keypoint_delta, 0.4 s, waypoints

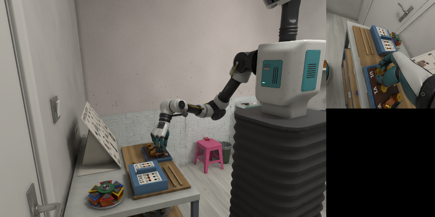R -12 431 950, 0 100 0, -45 0 -89, 17, tips 14 32 124, 24 64 125, 6 64 125, -10 43 56, -22 42 51. Base. Camera 493, -1 23 97, 100 3 0

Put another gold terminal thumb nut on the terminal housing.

R501501499503500470493500526t501508498i499495499m500494498r500500500l500500500 B500500500
